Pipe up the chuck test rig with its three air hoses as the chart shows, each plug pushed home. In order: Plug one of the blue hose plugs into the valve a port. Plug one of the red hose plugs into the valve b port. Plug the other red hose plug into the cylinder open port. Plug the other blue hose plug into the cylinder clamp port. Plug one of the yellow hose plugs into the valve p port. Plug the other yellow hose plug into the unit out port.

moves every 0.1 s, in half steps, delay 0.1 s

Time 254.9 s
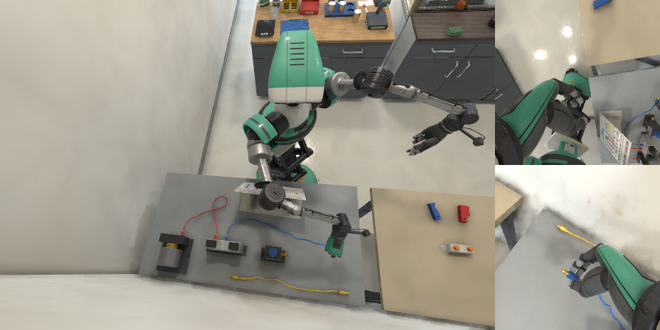C564 R569804278508599513476514404010t515532625i524556626m507557626r490541557l478541552e496728320 L647735369418549472456413476029t515475625i524431626m507431626r490460566l479461559e602681417

R452404502519484483500e406462498
R444408507517488481500r500501499
R439412513515492481500
R431420519511496479500
R425426521507502478500
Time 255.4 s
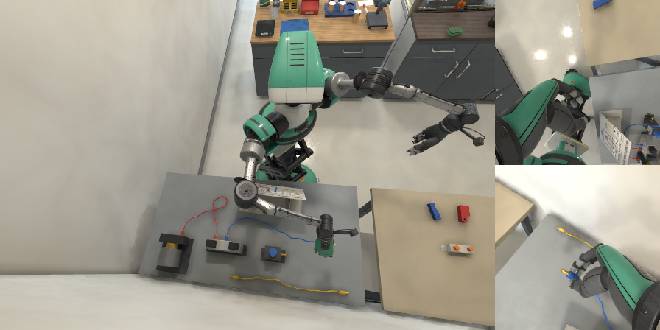C564 R556780280521594528491531405010t515532625i524556626m507557626r490542556l478542551e470720321 L647735369418549472456413476029t515475625i524431626m507431626r490460566l479461559e602681417

R421430524503504478500
R419434526501508478500
R415436528501510478500
R413440528499512478500
R411444528497514478500
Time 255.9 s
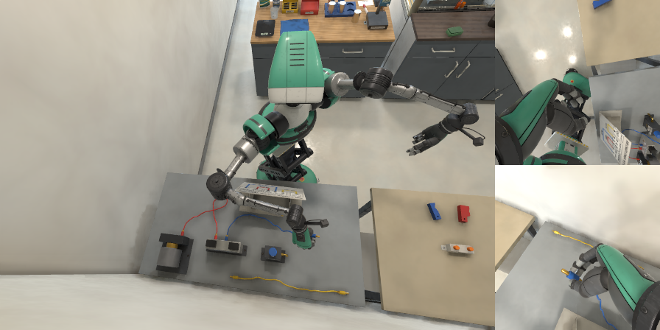C564 R535762287542587527491533406010t515532625i524556626m507557626r490542556l478542551e442723331 L647735369418549472456413476029t515475625i524431626m507431626r490460566l479461559e602681417

R407448526497516478500
R405450526497518480500
R405452522495518482500e438550583
R403454520495520484500e455554576
R403456516495522486500
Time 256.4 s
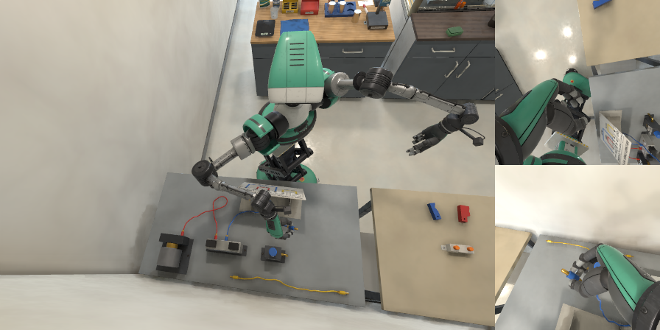C564 R511748293560578514482531406010t515532625i524556626m507557626r490542556l478542551e422734352 L647735369418549472456413476029t515475625i524431626m507431626r490460566l479461559e602681417

R402460512495522488500
R400464509498524492500
R398464505498524494500
R398466501498526498500
R398470499498528500500e495522532
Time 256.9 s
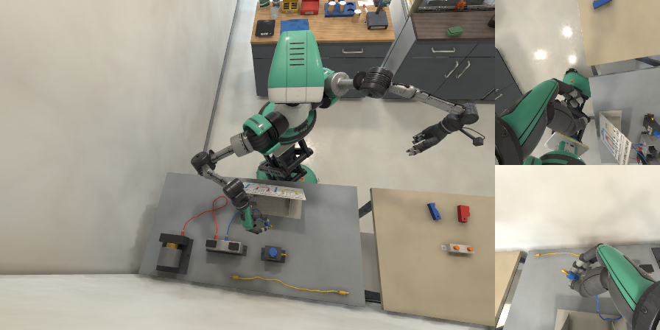C564 R486738295568573497466529411010t515532625i524556626m507557626r490542556l478542551e415745369 L647735369418549472456413476029t515475625i524431626m507431626r490460566l479461559e602681417

R398474497500528502500
R396478495500528504500
R396482495500530508500
R396486495503532512500e497498514
R398490495505532514500e496496510
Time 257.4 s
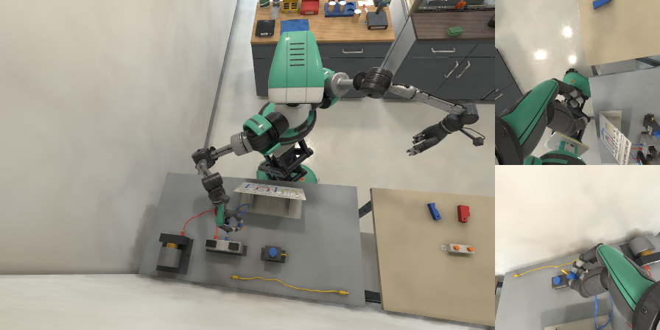C564 R459732293563575480443527423010t515532625i524556626m507557626r490542556l478542551e413748377 L647735369418550472456413476029t515475625i524431626m507431626r490460566l479461559e602681417

R398496495505532516500e495492514
R400502495505532520500e493488516
R402508496505532524500e495488514
R408512500507530524500e495486514
R414516502509530526500
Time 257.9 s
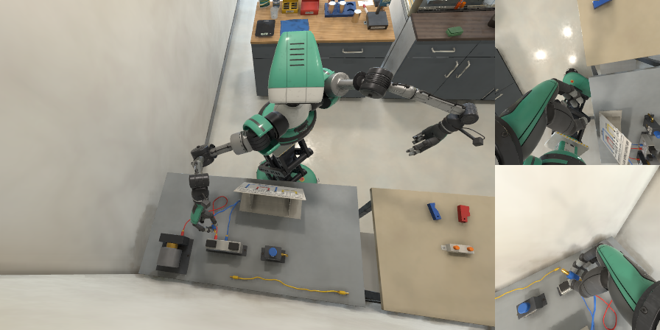C564 R432733292542585468420518443010t515532625i524556626m507557626r490542556l478542551e412746381 L647735369418550472456413476029t515475625i524431626m507431626r490460566l479461559e602682417

R418522504509530526500
R424524505509528526500
R428528505511528526500
R430530507513528525500
R434534509513528525500
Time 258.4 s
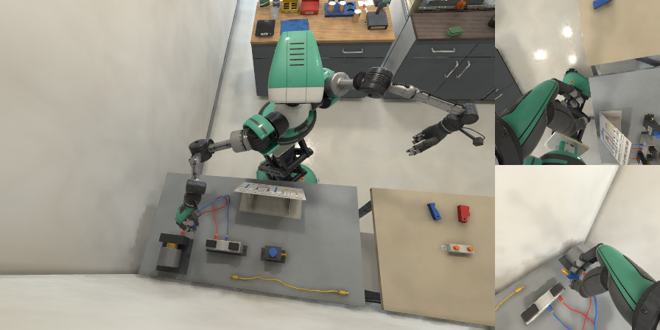C564 R410740293514594469406503467010t515532625i524556626m507557626r490542556l478542551e411742386 L647735369418550472456413476029t515475625i524431626m507431626r490460566l479461559e602681417

R436536511515526525500
R437540513515526525500
R439542513517526523500
R439546515517528521500
R439552517519528521500e500490490
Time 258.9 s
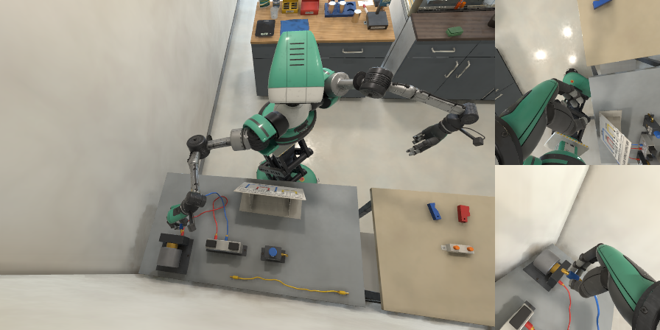C564 R393750297488598483402486489010t515532625i524556626m507557626r490542556l478542551e410736388 L647735369418550471456413476029t515475625i524431626m507431626r490460566l479461559e602681417

R437558519519526521500
R435564519519526519500
R435570523517526515500
R439576527515524511500
R443580531512520507500
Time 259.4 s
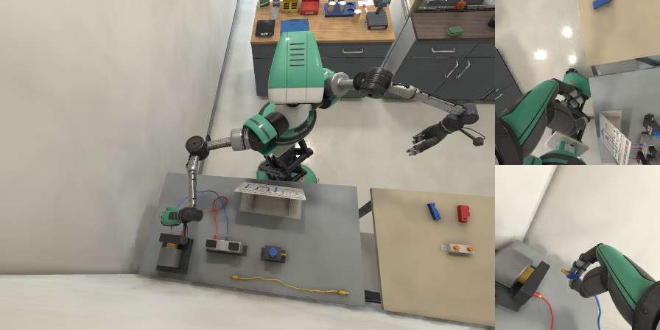C564 R375767303471596504405470509010t515532625i524556626m507557626r490542556l478542551e410734385 L647735369418550472456413476029t515475625i524431626m507431626r490460566l479461559e602682417

R447582530510514504500
R451586532504508500500
R458588534500504494500
R464590538496500490500
R468590538491498488500e502532536
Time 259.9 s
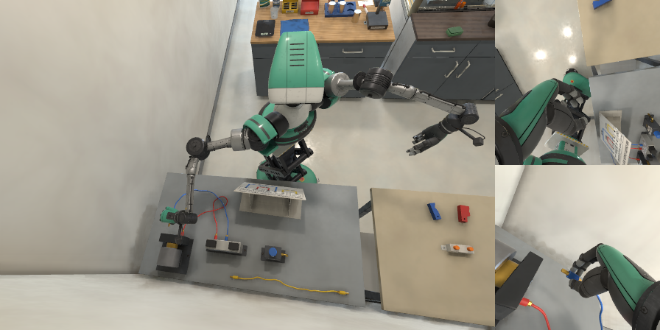C564 R362790312472595512406470517010t515532624i524556626m507557626r490542556l478542551e410736385 L647735369418550472456413476029t515475625i524431626m507431626r490460566l479461559e602682417

R470592539489494484500
R474592539487492483500
R478586537487490483500
R481578533487490483500e503516532
R485564527487492485500e501500522
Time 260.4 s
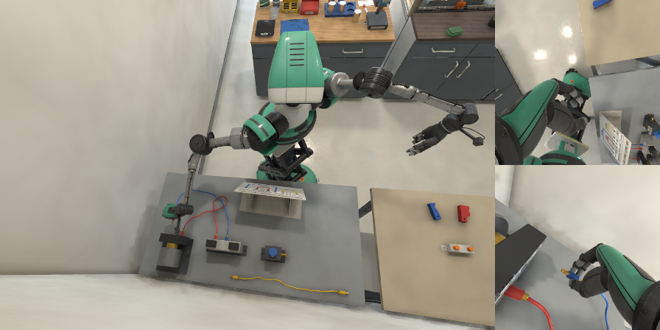C564 R355814321485599501402485513010t515532624i524556626m507557626r490542556l478542551e411743395 L647735369418550472456413476029t515475625i524431626m507431626r490460566l479461559e602681417

R489546521491494488500m498486493r500501500e498488510
R495524512496496494500e498490504
hold
hold
Ri498488495m501488493
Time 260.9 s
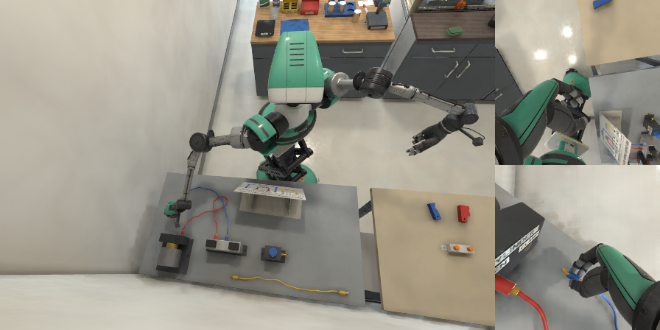C564 R354823324492600496401493510010t515532625i524557626m504556625r490543556l478542551e411743398 L647735369418549472456413476029t515475625i524431626m507431626r490460566l479461559e602682417

hold
hold
R498498490
R495498478
R494496460502500500500
